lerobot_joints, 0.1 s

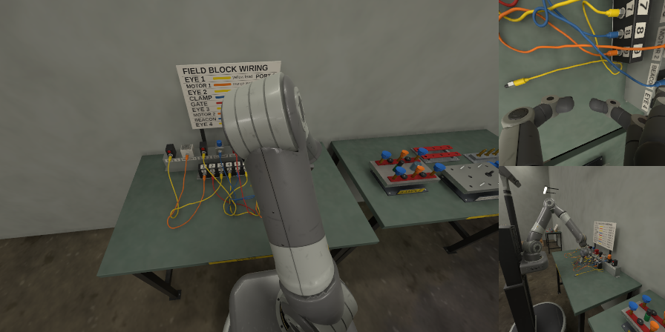R joints -35 29 -56 127 51 33 -62, 547 -119 127, 31 -7 -95, 93 -19 32, 24, tips 0 -25 158, 30 124 157, 0 22 160, -30 123 159. Torso joints 796. Base. Head -8 47. Camera 18 146 815, 67 -9 -73, -14 -99 0
{"j1.pos": -35.4, "j2.pos": 28.8, "j3.pos": -56.4, "j4.pos": 127.3, "j5.pos": 50.8, "j6.pos": 32.7, "j7.pos": -61.6, "grip.pos": 16, "thumb_x.pos": 0.0, "thumb_y.pos": -24.9, "thumb_z.pos": 158.0, "index_x.pos": 30.3, "index_y.pos": 124.3, "index_z.pos": 157.3, "middle_x.pos": 0.0, "middle_y.pos": 22.5, "middle_z.pos": 159.9, "ring_x.pos": -30.3, "ring_y.pos": 122.6, "ring_z.pos": 158.9, "t1.pos": 795.7, "forward.pos": 0.0, "left.pos": 0.0, "turn_left.pos": 0.0, "pan.pos": -7.9, "tilt.pos": 47.1}

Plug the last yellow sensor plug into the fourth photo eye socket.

{"j1.pos": -46.8, "j2.pos": 35.4, "j3.pos": -66.5, "j4.pos": 128.6, "j5.pos": 47.1, "j6.pos": 36.9, "j7.pos": -39.6, "grip.pos": 16, "thumb_x.pos": 0.0, "thumb_y.pos": -24.8, "thumb_z.pos": 158.0, "index_x.pos": 30.3, "index_y.pos": 123.6, "index_z.pos": 157.9, "middle_x.pos": 0.0, "middle_y.pos": 22.6, "middle_z.pos": 159.8, "ring_x.pos": -30.3, "ring_y.pos": 125.2, "ring_z.pos": 156.4, "t1.pos": 795.6, "forward.pos": 0.2, "left.pos": 0.0, "turn_left.pos": 0.0, "pan.pos": -7.9, "tilt.pos": 47.1}
